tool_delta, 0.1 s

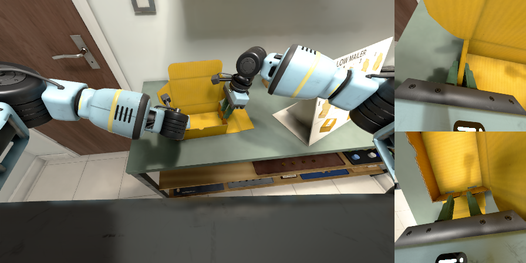R 115 402 378, -20 98 -2, -16 -1 99, 31. L -101 441 359, -18 73 66, 98 9 17, 13. Base. Head -1 55. Camera 469, 0 82 57, 100 0 0

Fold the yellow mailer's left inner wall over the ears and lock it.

R497499512502499500501 L484501521504501502495 B500500500 E500500
